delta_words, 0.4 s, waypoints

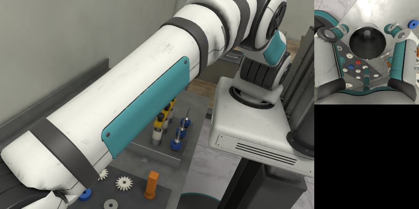R -92 435 108, 0 100 1, -92 0 39, 132, tips 0 -74 146, 70 -23 147, 44 60 146, -43 60 147, -70 -23 147. Base. Camera 638, 8 54 84, 99 -15 0

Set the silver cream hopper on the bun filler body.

R left 1 down 4 near 4 tipleft 1 open 1t500500500i500500500m500500500r500500500l500500500 B500500500
